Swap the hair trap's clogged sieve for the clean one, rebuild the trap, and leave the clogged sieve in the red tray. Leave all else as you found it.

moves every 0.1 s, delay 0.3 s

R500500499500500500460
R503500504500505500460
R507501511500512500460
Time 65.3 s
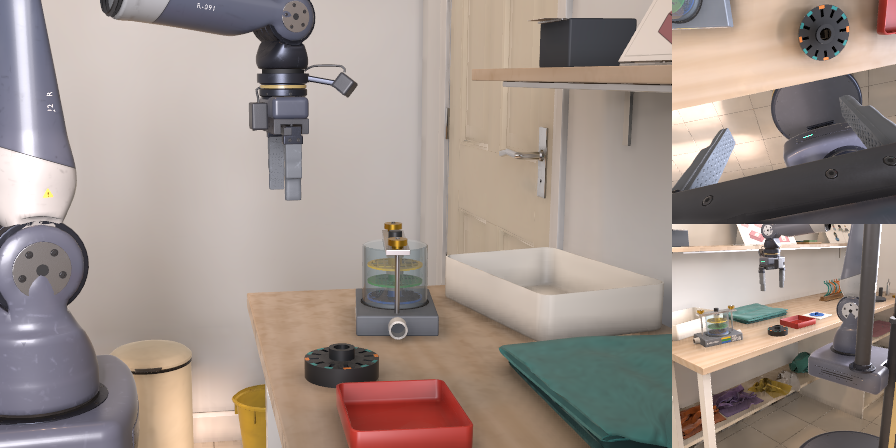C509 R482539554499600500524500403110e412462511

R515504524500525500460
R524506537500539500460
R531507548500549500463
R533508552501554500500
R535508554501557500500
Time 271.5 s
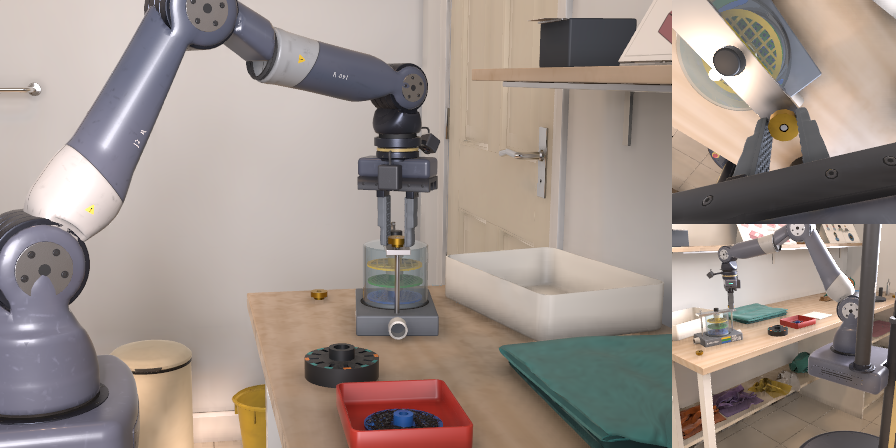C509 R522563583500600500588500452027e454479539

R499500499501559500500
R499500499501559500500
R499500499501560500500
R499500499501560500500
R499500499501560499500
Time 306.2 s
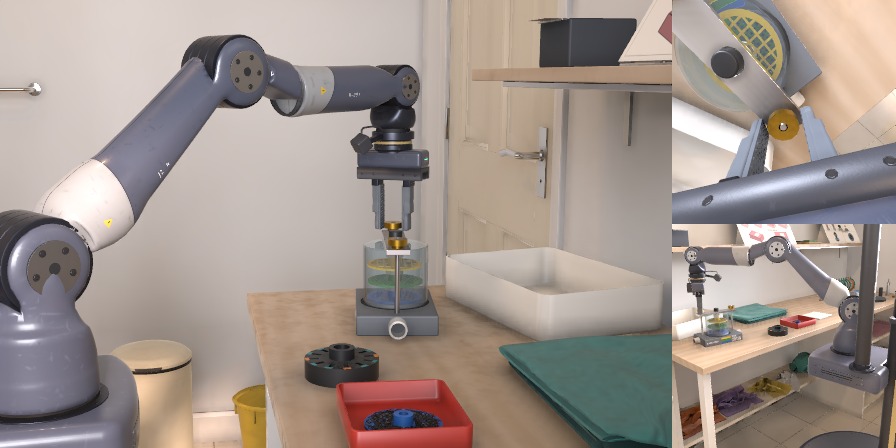C509 R523563619500600500405500531037e462497560

R499499499499440500500
R499499499500439500500
R500499499500440500500
R500499499500441500500
R499499499499440499500
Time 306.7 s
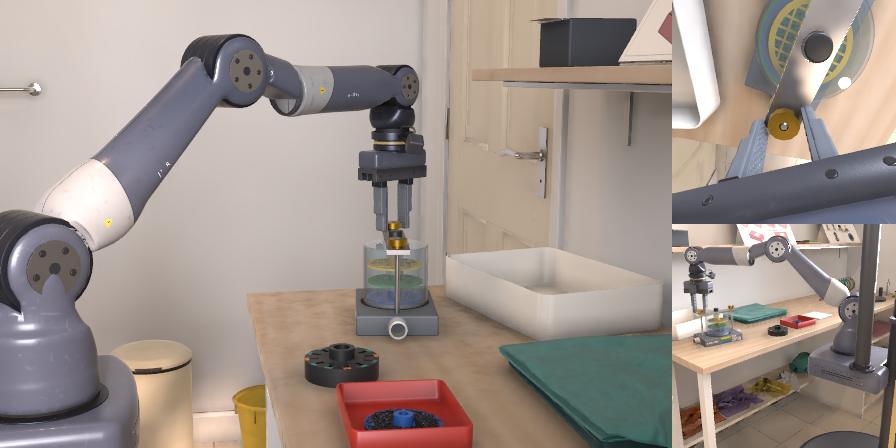C509 R523563619500600500429500430037e462497560

R499499498499439499500
R499498499499439500500
R500499499499441500500
R499500499500441500500
R499499498500440500500
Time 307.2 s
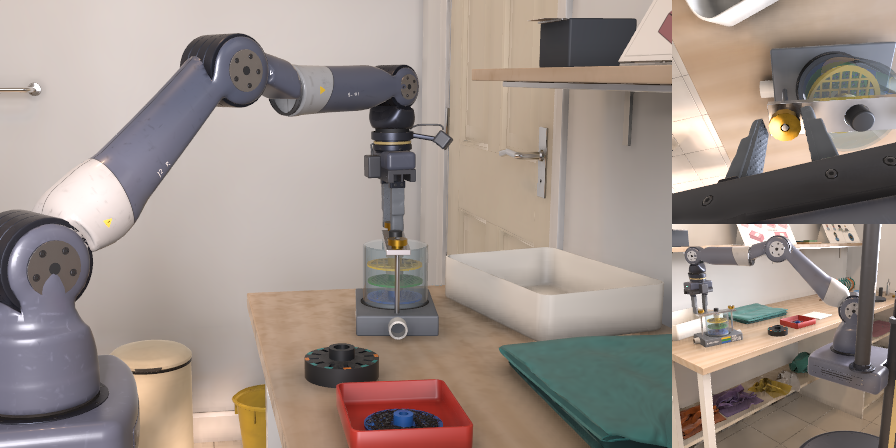C509 R523563619501600500533500406037e462497560

R500498498499440500500
R500499499499440500500
R499500500500440500500
R499499499500441499500
R499498498500441499500
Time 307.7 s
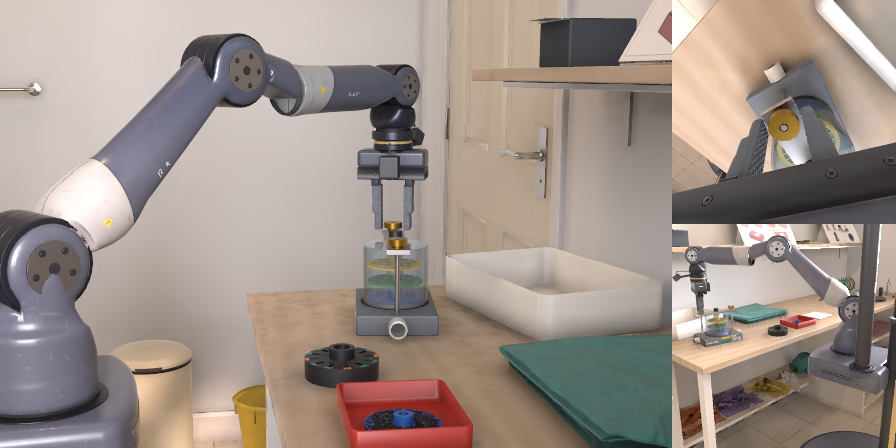C509 R523563619500600500599500488037e462497560

R499498499499440500500
R499499499499440500500
R499500499500440499500
R499499498500448499485
R500499499500490500500
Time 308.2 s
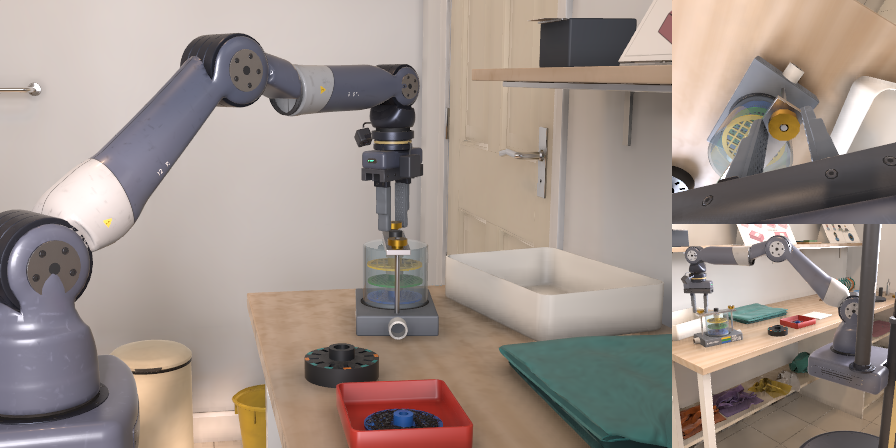C509 R523563619500600500554500584037e462497560

R500499499500534500500
R499499499501556500500
R499499499501561500500
R499499499501561500500
R499499500501559500492
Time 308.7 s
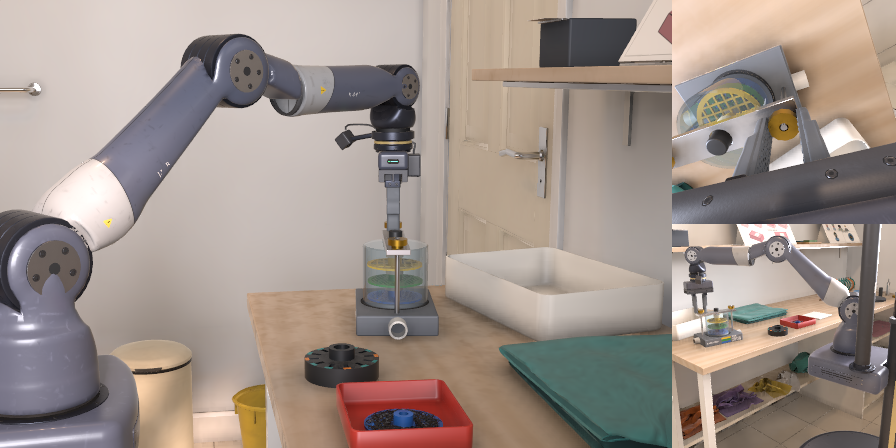C509 R523563619500600500516500599027e462497560

R499499500501560500500
R499499500502560500500
R499499500502560500500
R499499500502560500500
R500499500501560500500
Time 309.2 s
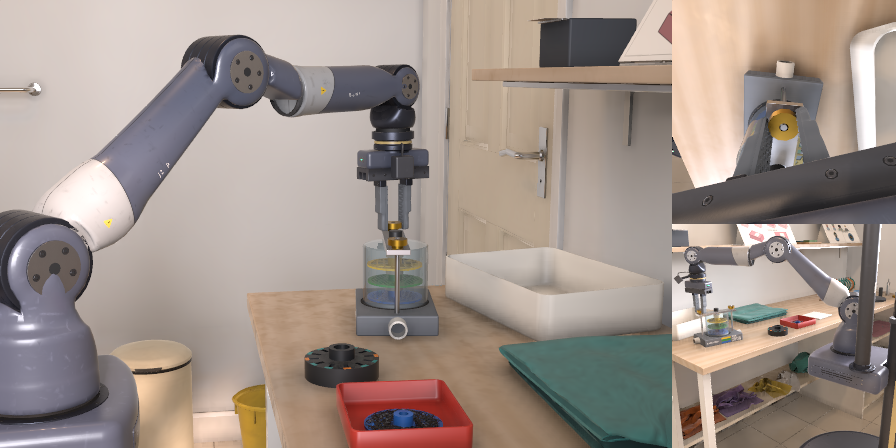C509 R523563619500600499596500528027e462498560

R500499500501560500500
R500499500501560500500
R500499500502560499500
R500499500502560499500
R500499500502560500500
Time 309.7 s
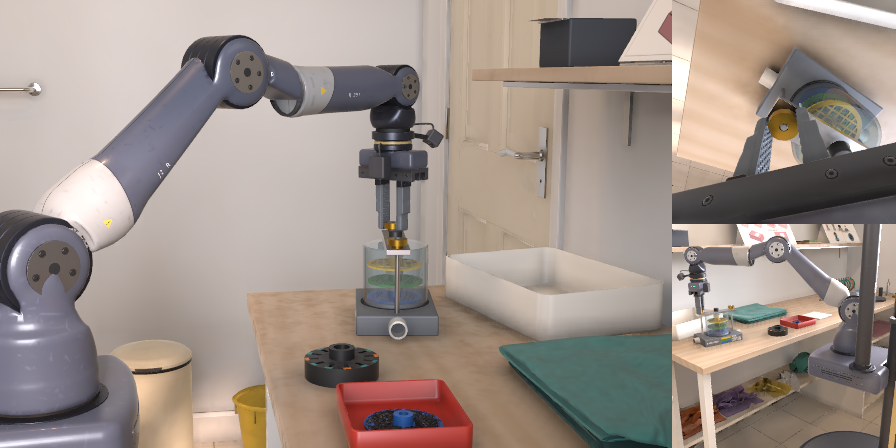C509 R523563619500600499567499426027e462498560

R500499499502560500500
R500499499502560500500
R500499499501559499500
R500499499501560499500
R500499499501560499500
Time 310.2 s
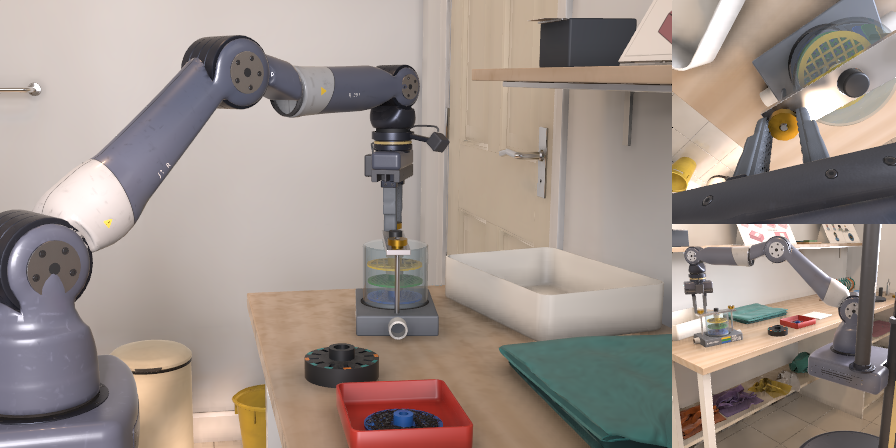C509 R523563619500600499462499408027e462498560

R500499499501560499500
R499499499501560499500
R499499499501556499500
R499499499501535499500
R499499499501513499500
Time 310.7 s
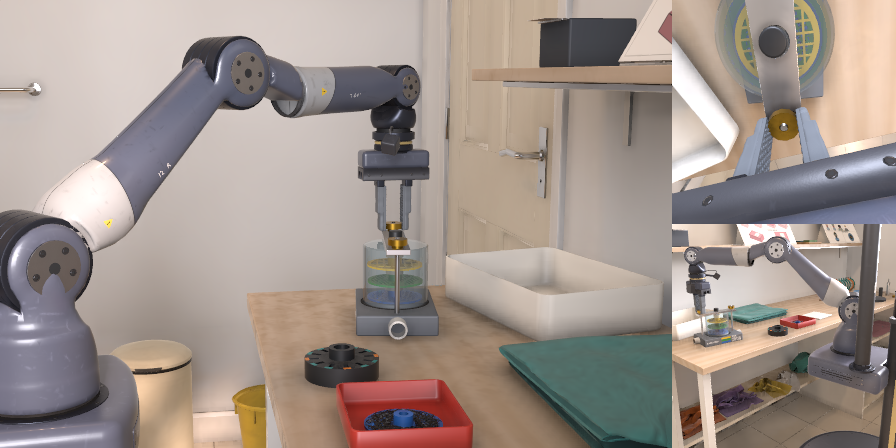C509 R523563619499600499400499493027e462498561

hold
hold
R499499499500476500510
R499499499500452500500
R500499499500443499500
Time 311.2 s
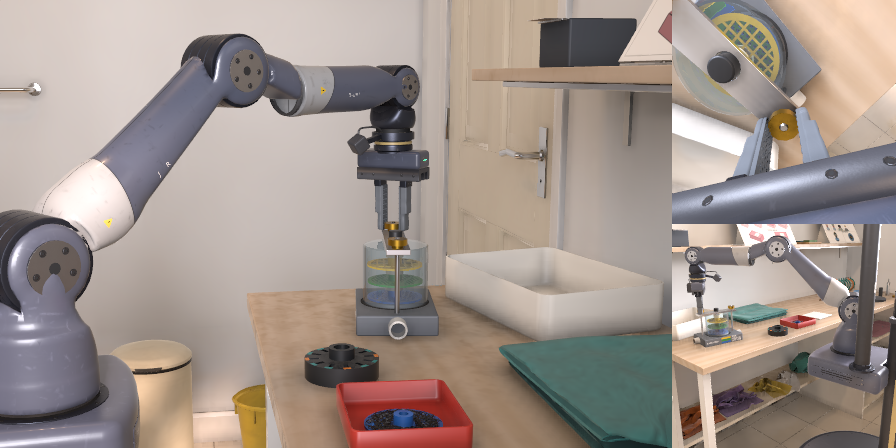C509 R523563619500600500411500546027e462497560

R500499499499442499500
R499499499499442500500
R499499499499443500500
R500499499500443500500
R499499499500443500500
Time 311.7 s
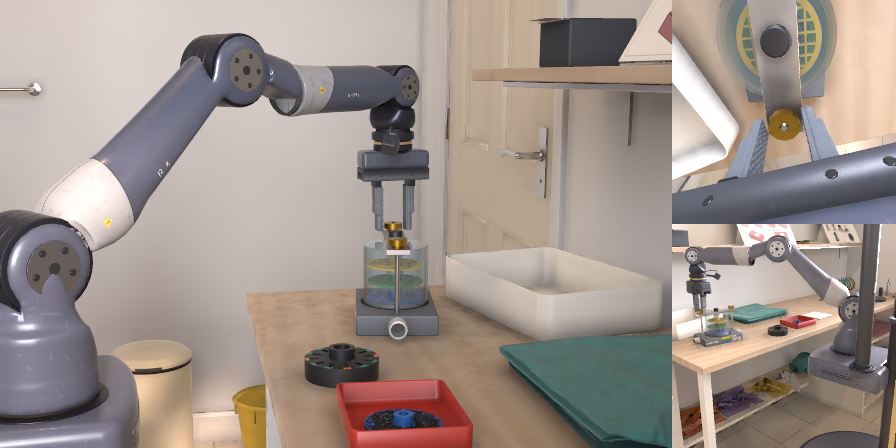C509 R523563619501600500404501470037e462497560

R500499499500442500500
R499498499499443500500
R499499498499443500500
R499499499500442500500
R500499499500442500500
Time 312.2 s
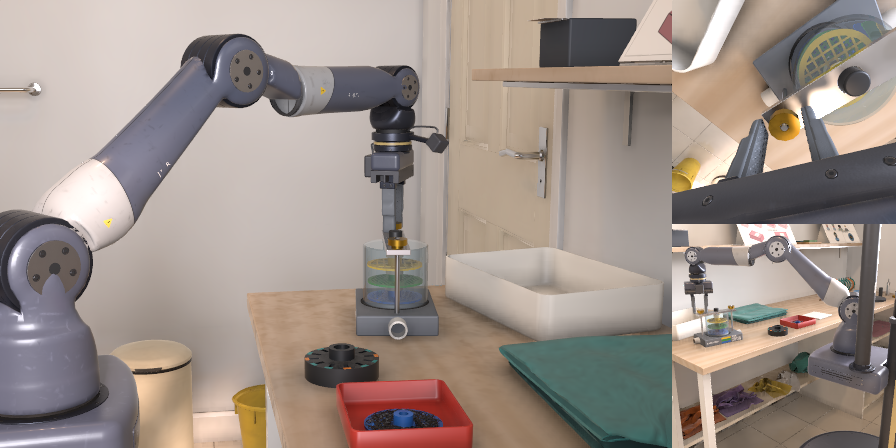C509 R523563619500600500481500402037e462497560

R500499499500443499500
R499499499499443499500
R499499498499443500500
R499499499499443500500
R500499499500442500500
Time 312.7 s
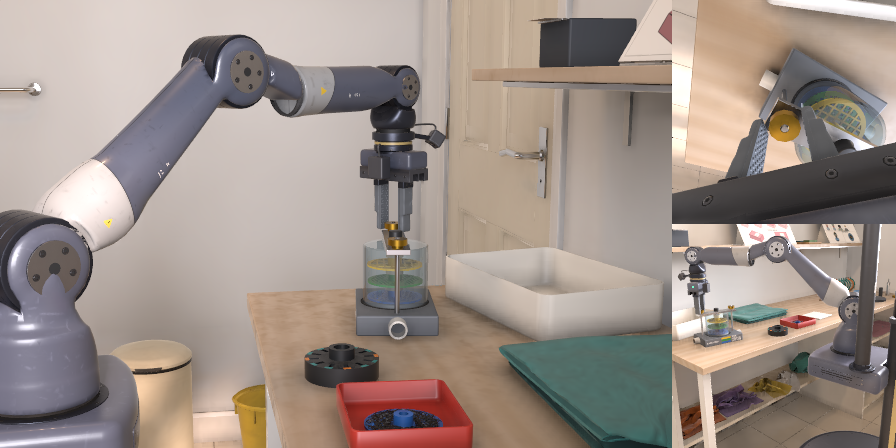C509 R523563619500600500577500436037e462497560

R499499499500442500500
R499499498500443500500
R499499499499443499500
R500499499499443499500
R499499499500442500500
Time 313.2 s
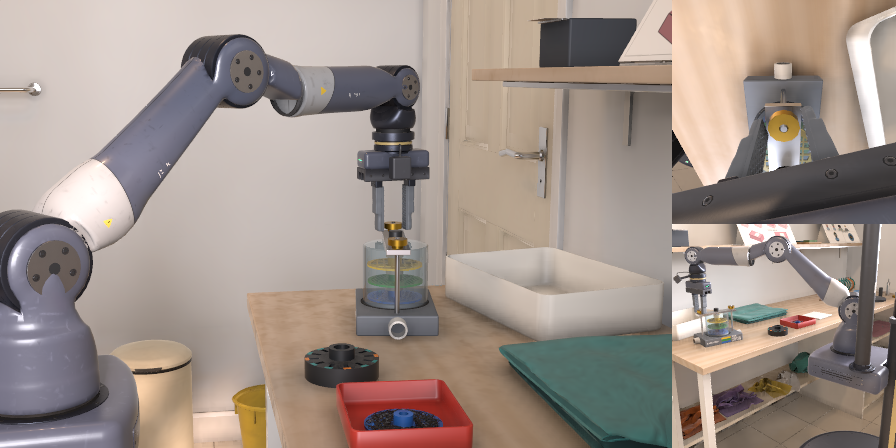C509 R523563619500600500593500537037e462497560

R499499498500442500500
R499498499500442500500
R500499499499447500500
R500499499499466500500
hold
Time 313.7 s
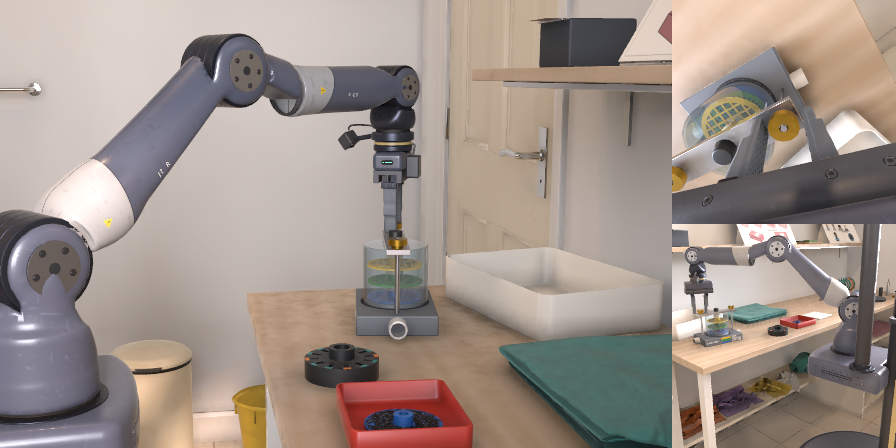C509 R523563619500600500511500599037e462497560

hold
hold
R499499499501524499485
R499499499501548499500
R499499499501557500500
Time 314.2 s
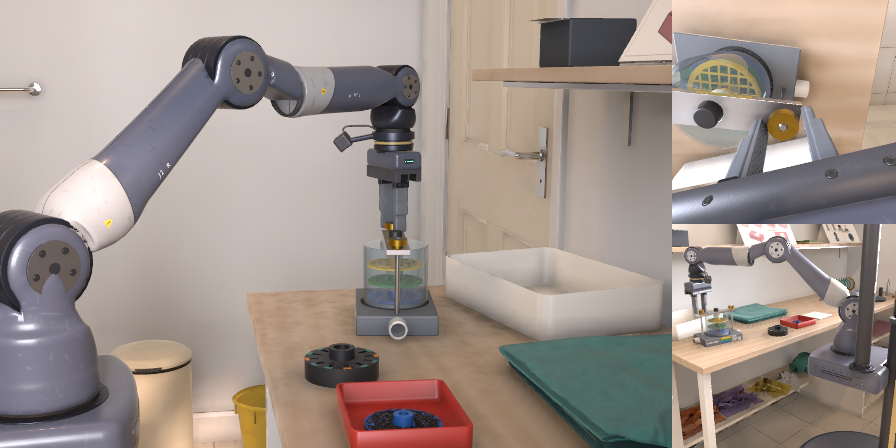C509 R523563619500600500461500592037e462498560

R499499499501555500500
R499499499501542500500
R499499499501527500500
R499499499501520500490
R499499499501519500500
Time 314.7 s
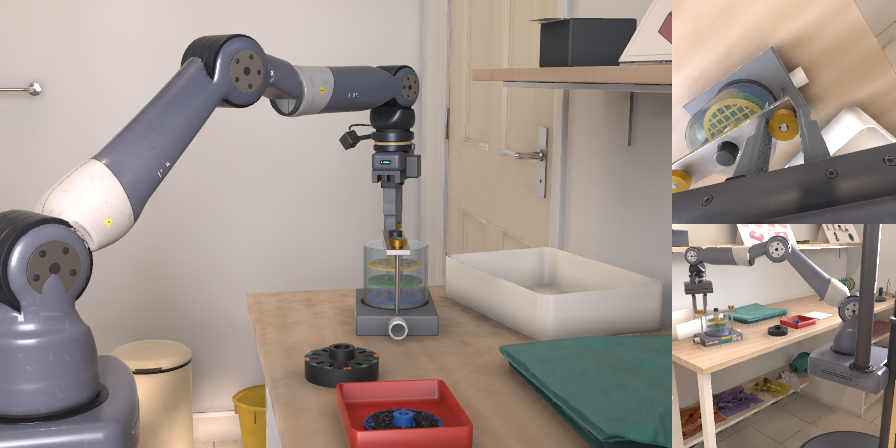C509 R523563619500600500536500593028e462497560

R499499499501519500500
R499499499501522500500
R499499499501535500500
R499499499501549500500
R499499499501556500500
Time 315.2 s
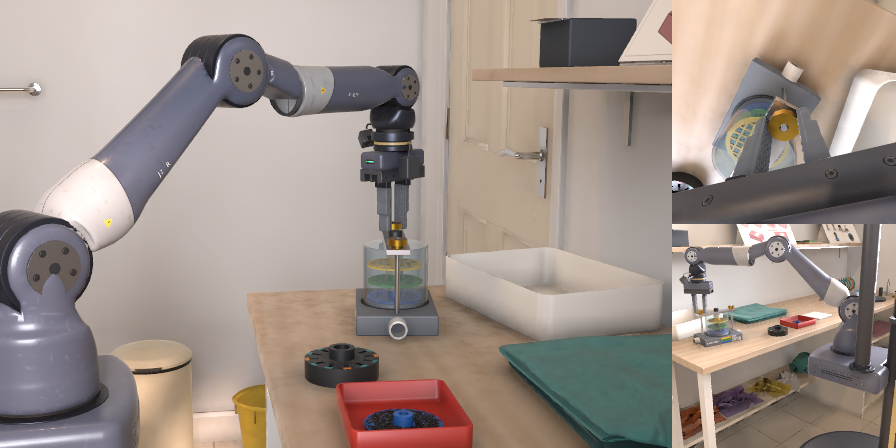C509 R523563619500600500572500570028e462497560

R499499499501557500500
R499499499501557500500
R499499499501557500500
R499499499501558500500
R499499499501554500500
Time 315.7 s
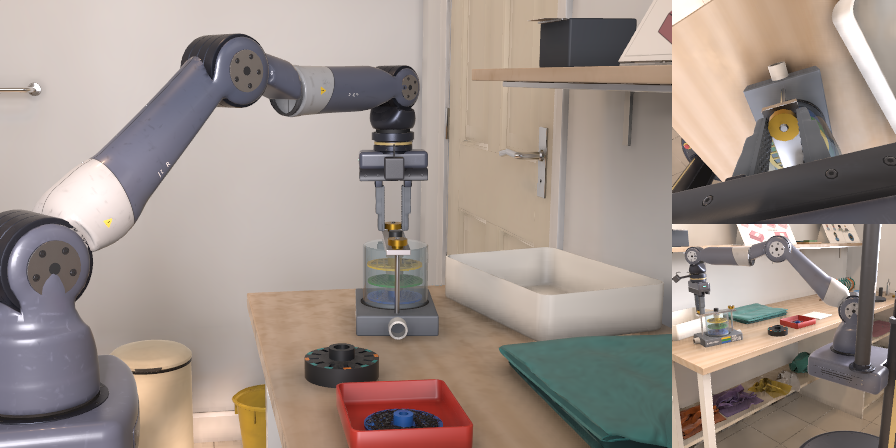C509 R523563619500600500599500489028e462497560

R499499499501542500500
R499499499501527500500
R499499499501521501500
R499499499501519501500
R499499499501519500500
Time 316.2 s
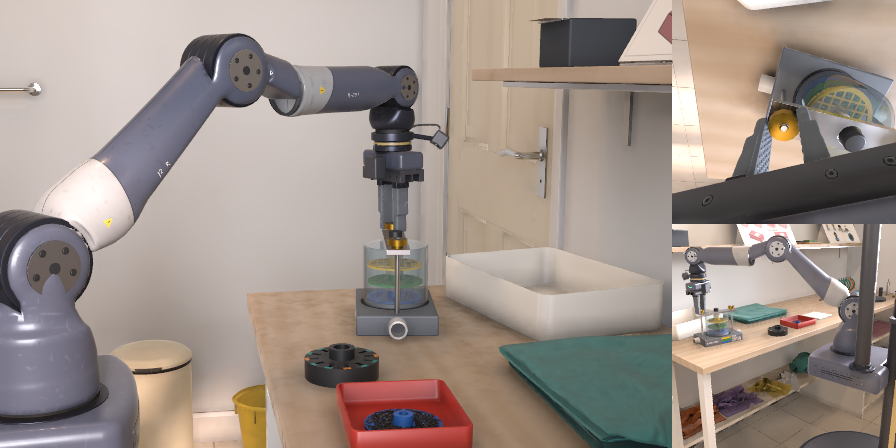C509 R523563619501600500548499412028e462497560

R499499499501522500500
R499499499501535500500
R499499499501547500500
R499499499501540500500
R499499499501526500500
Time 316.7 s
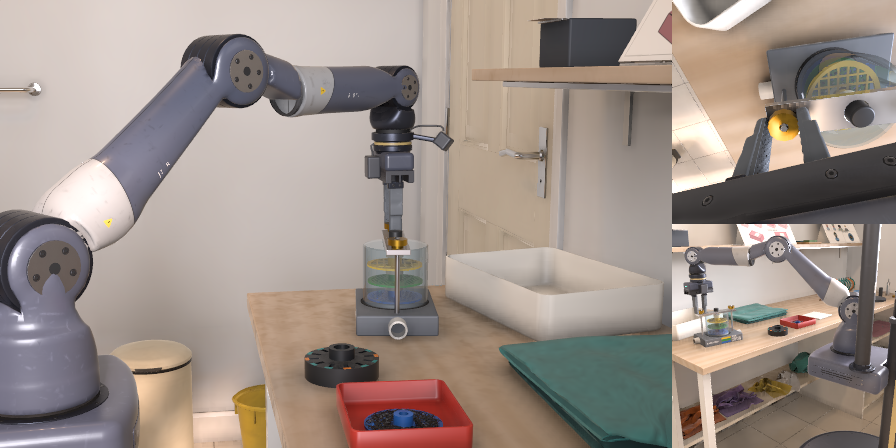C509 R523563619500600500510500401028e462497560

R500499499501520500500
R500499499501519499500
R500499499501519499500
R499499499501522500500
R499499499501535500500
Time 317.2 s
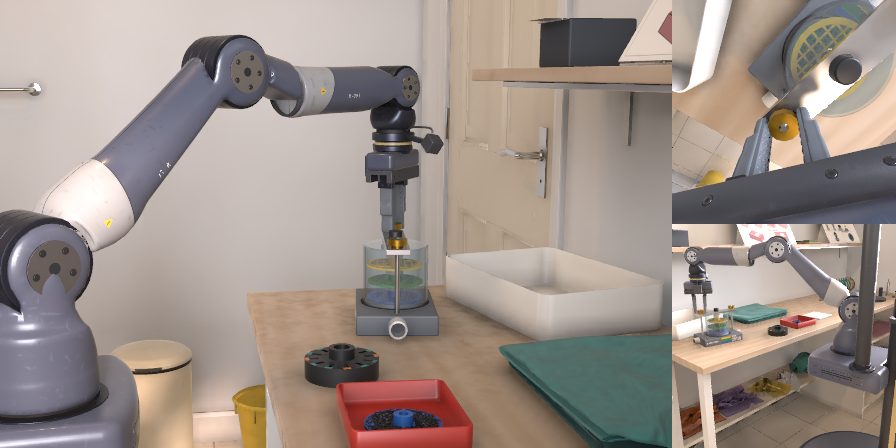C509 R523563619500600500450500414028e462498560

R499499499501547500500
R499499499501541500500
R499499499501527500500
R499499499500490500500
hold
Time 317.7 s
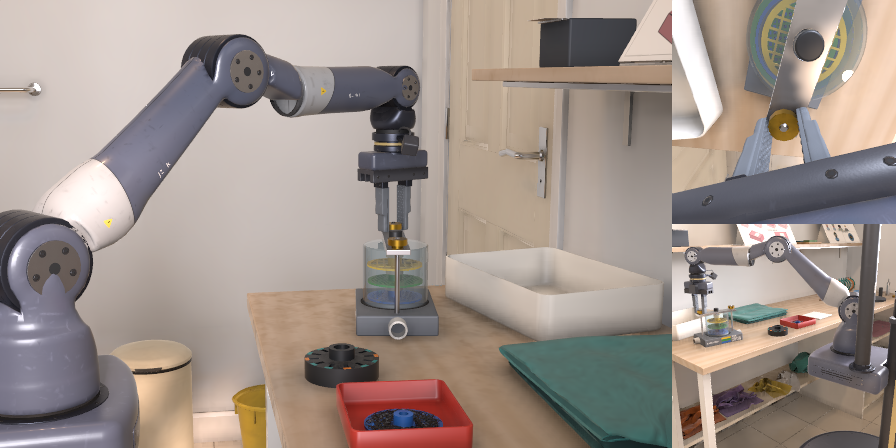C509 R523563619500600500411500455028e462497560

hold
hold
hold
R499499498500499500517
hold
hold
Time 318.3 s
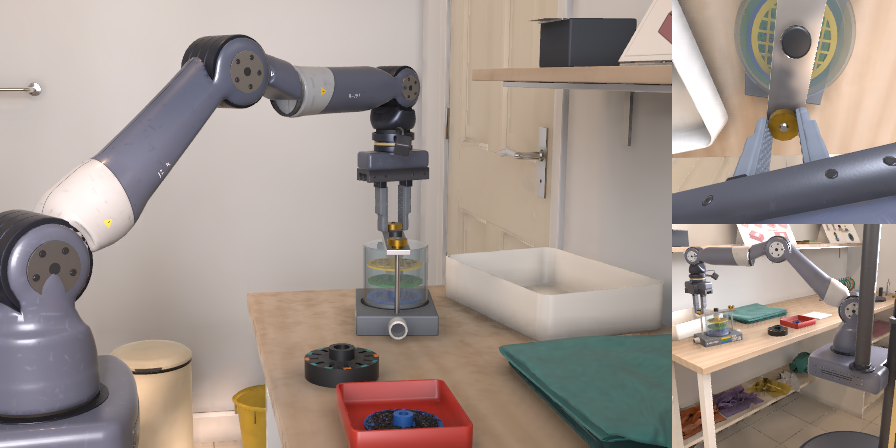C509 R523563619500600500409500459027e462497560

R500498499
hold
hold
hold
hold
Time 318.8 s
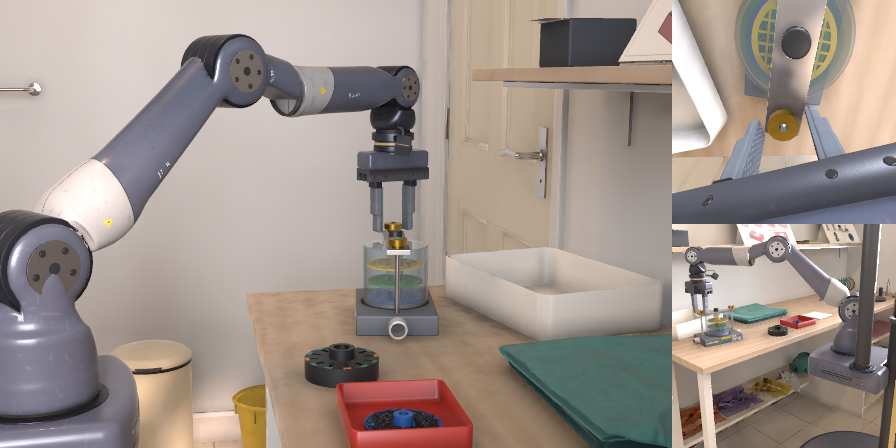C509 R523563619500600500409500458044e462497560

R499493499
R499484499500498499500
R499470497500487499500
R499460494500474500500
R499460487500463500500
R499467480500457500503
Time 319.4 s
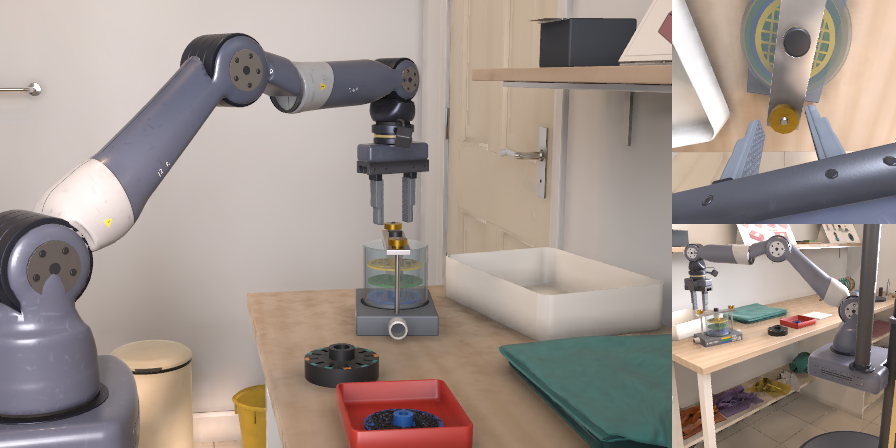C509 R523559619500600500411500455044e462497560

R499480470499454500500
R499496462499453500500
R500512455499456500500
R500523451500458500500
R499527454500463500500
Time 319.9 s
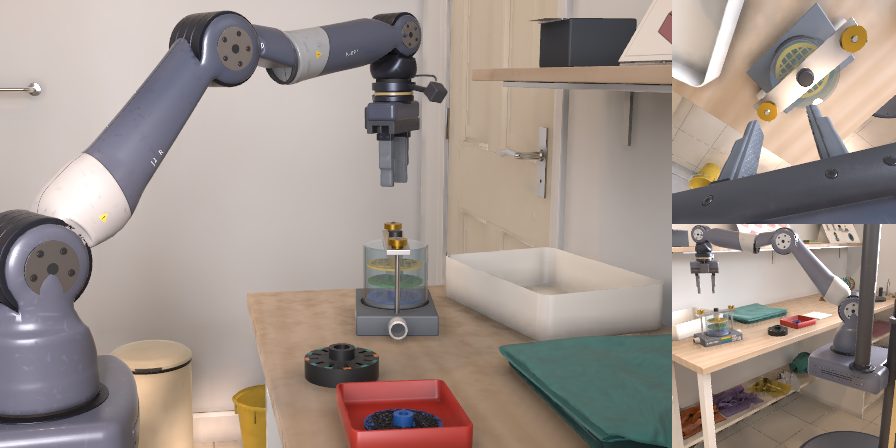C509 R523543609501600500464500407047e459490554

R499523460499469500500
R499517471499478500500
R500510482500487500500
R499504492500494500500
hold
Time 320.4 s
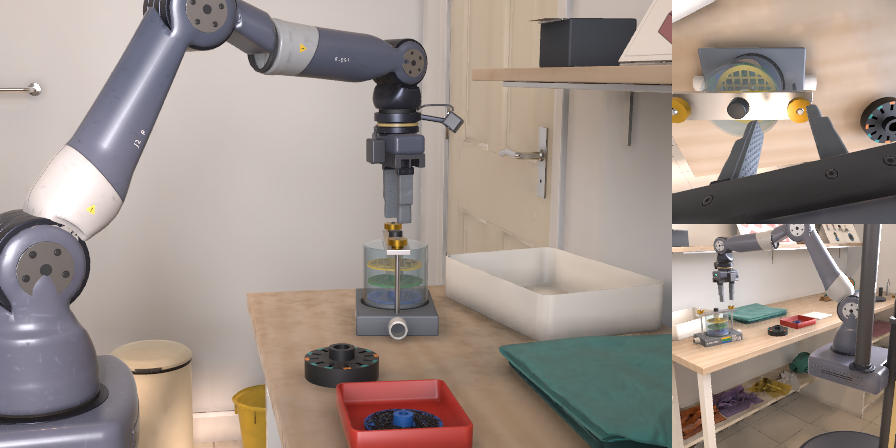C509 R523555585500600500531500405047e454479540

hold
hold
R500505499
R499511499
R499513499
R499511499
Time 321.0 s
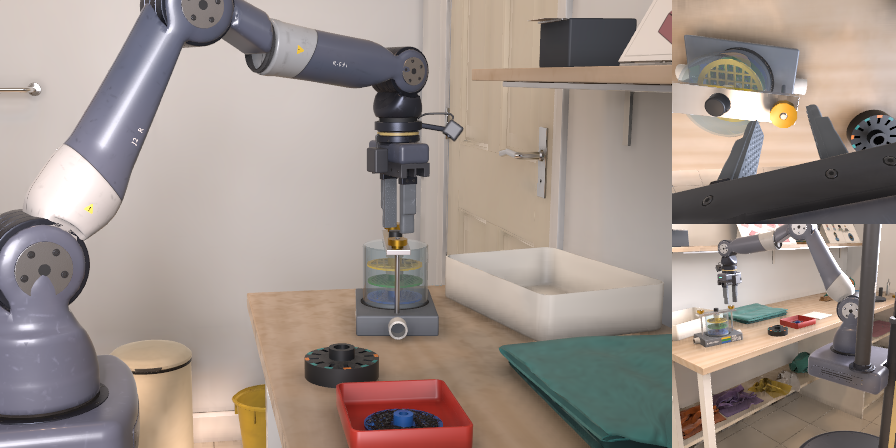C509 R523557583500600500539500408047e453478538

R499506499
R500502499
hold
hold
R499499499500515500475
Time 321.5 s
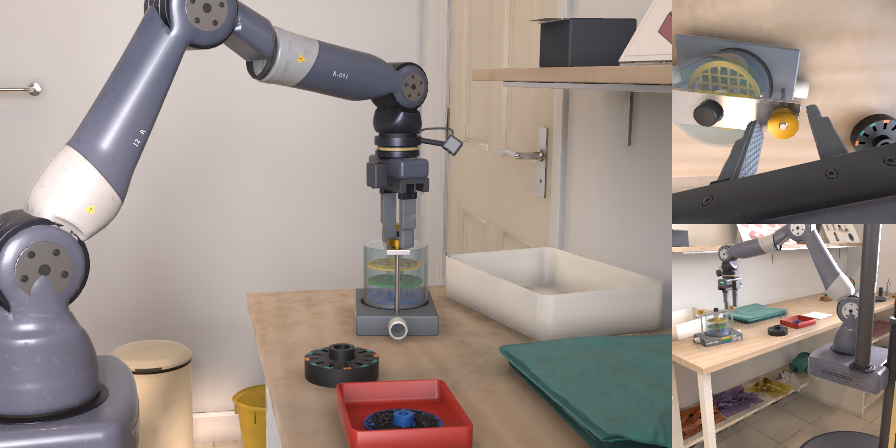C509 R523562583500600500539500408047e454479539

R498499500500529500500
R499499500500534500500
R499500499500534500500
R499500499501535500500
R499500499501536500500
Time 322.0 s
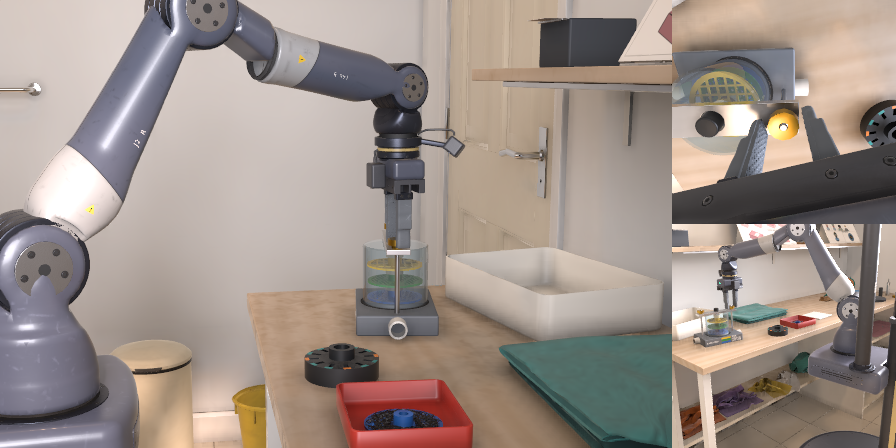C509 R523563583500600500518500402033e454479539

R499500499501535500500
R499500499500535500490
R499500499500535500500
R500500499501534500500
R500500499501525500500
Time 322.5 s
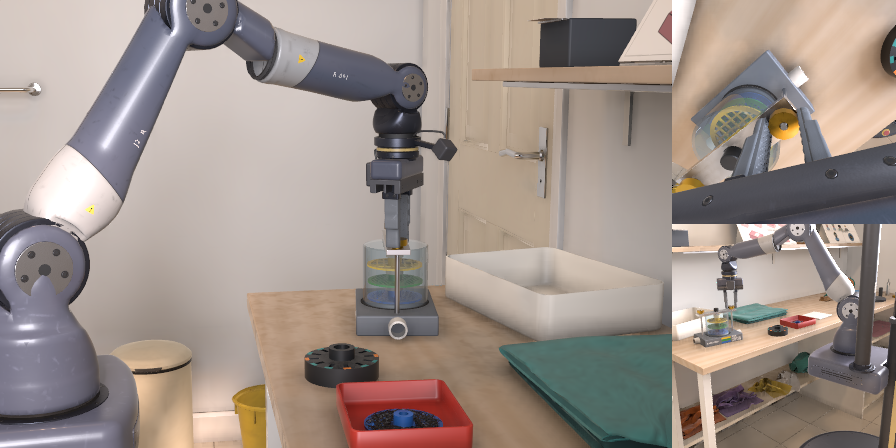C509 R522563583500600500456500410029e454479539

R499499499500517499500
R499499499500514499500
R499499499500512500500
R500499499500512500500
R500499499501513500500
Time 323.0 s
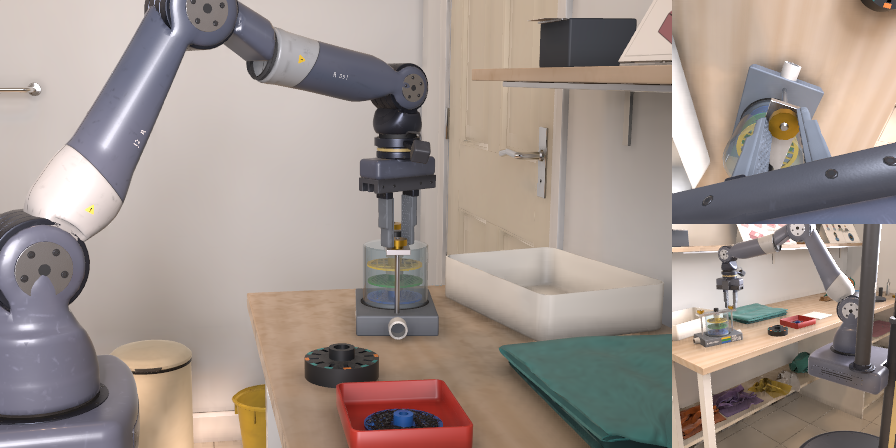C509 R522563583500600500417500444028e454479539

R499499499501521500500
R499499499501529500500
R499499499500534500500
R499499499500489500500
hold
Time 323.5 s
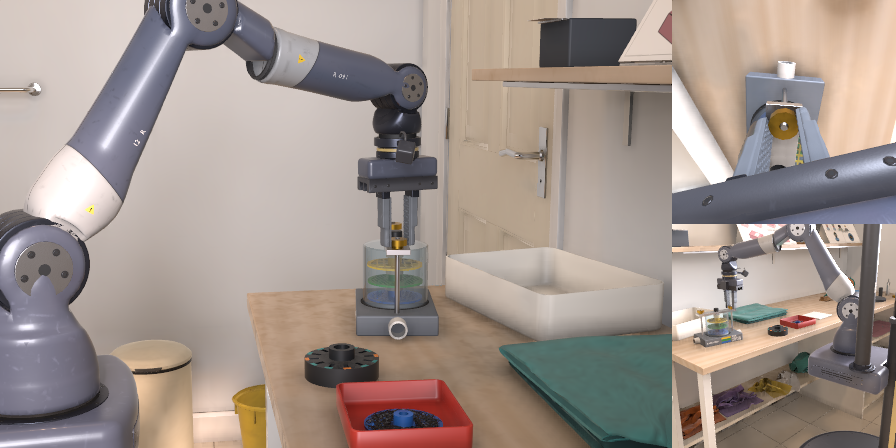C509 R522563583500600500405500469027e454479539

hold
hold
hold
R499499499500499500517
hold
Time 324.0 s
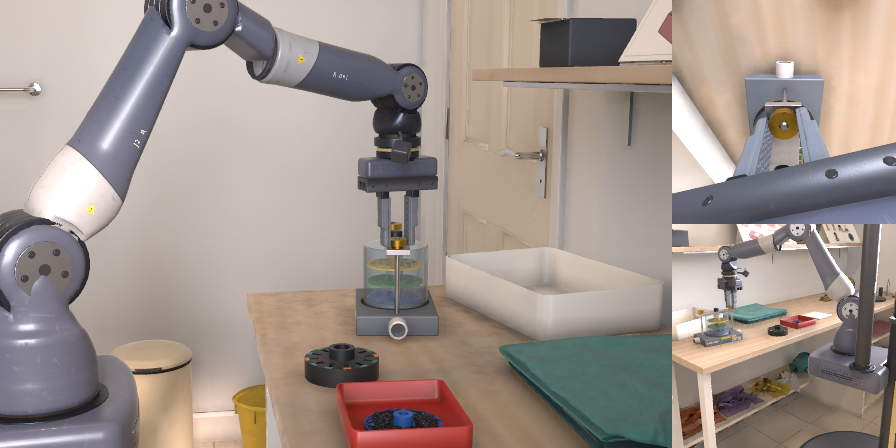C509 R522563583500600500404500471027e454479539

hold
hold
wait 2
R500492499
R500485499500498500500
R499480499500493500500
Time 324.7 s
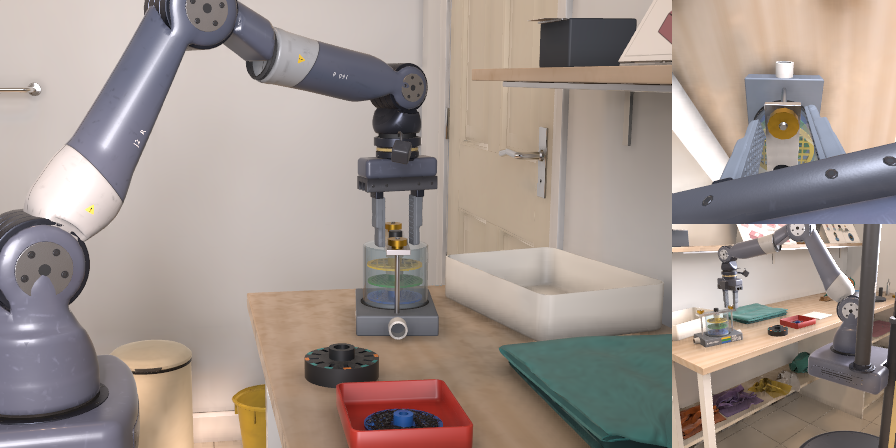C509 R522563583500600500404500470044e454479539

R497477499500487500536
R491477498500483500500
R485478498500482500500
R481480498500482500500
R480480498500481500500
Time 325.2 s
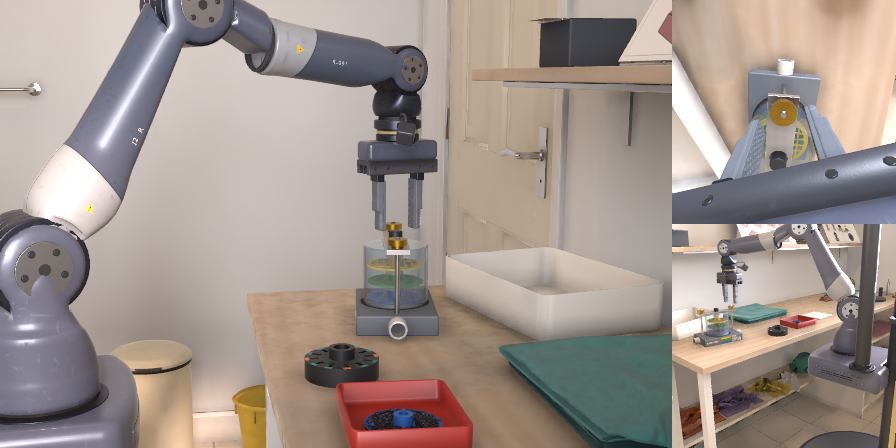C509 R522555583500600500408500461045e453477538

R479480498500481500500
R479480498500481500500
R479481498500482500500
R479481498500482500500
R479481498500482500500
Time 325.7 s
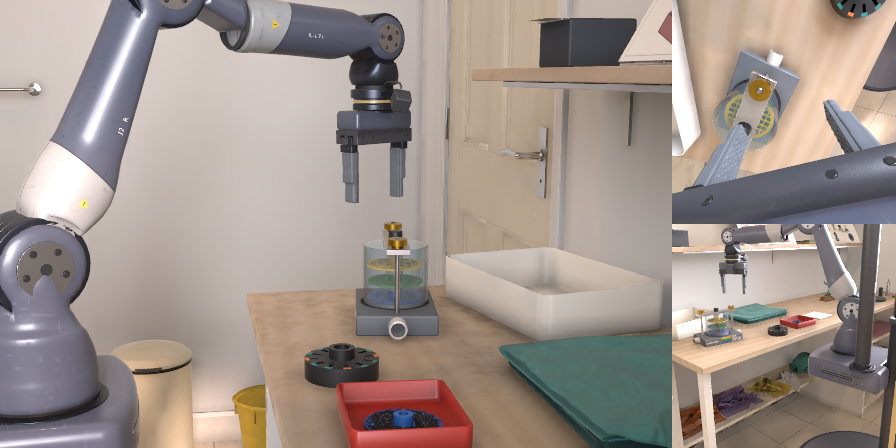C509 R513544582500600500427500431080e444472534

R481483498500483500500
R485487499500487500500
R491492499500492501500
R496496499
R499498499500499500500
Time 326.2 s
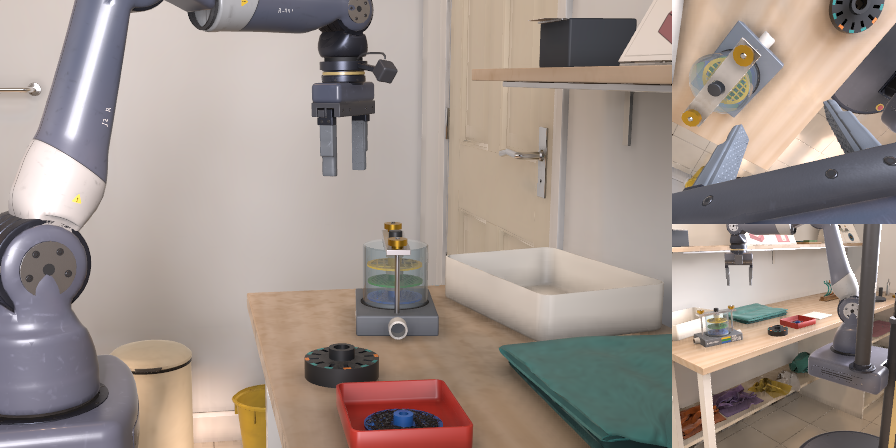C509 R502534582501600500454501411080e435467530

hold
hold
hold
hold
R500500499
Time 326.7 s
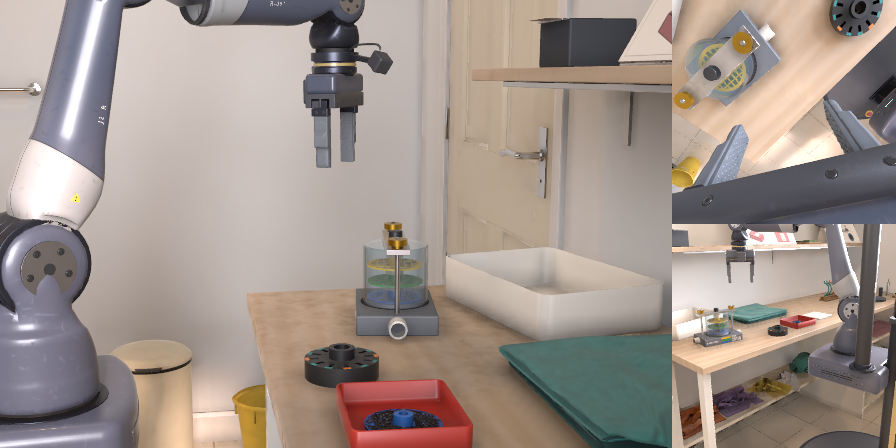C509 R500532582500600500461500408080e433467529

hold
hold
R499500499
hold
hold
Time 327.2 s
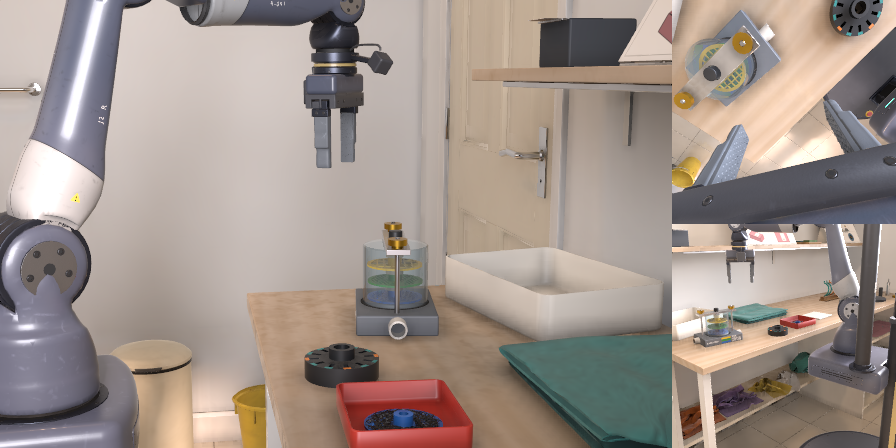C509 R500532582500600500461500408080e433467529

hold
hold
hold
hold
hold
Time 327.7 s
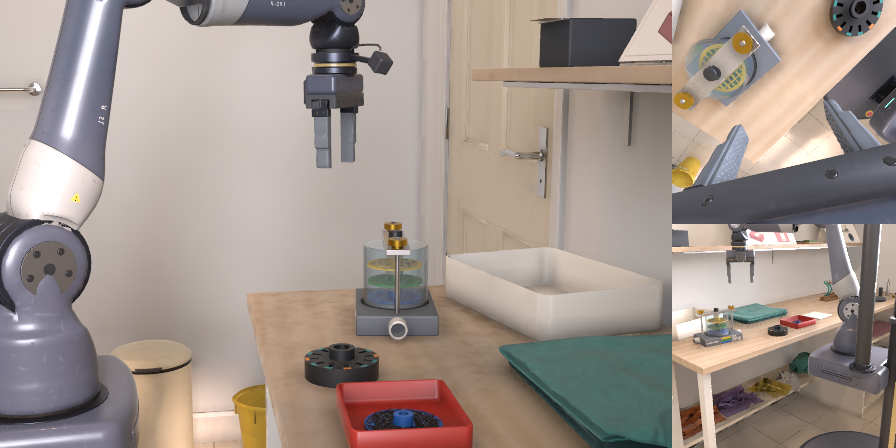C509 R500532582500600500461500408080e433467529

done
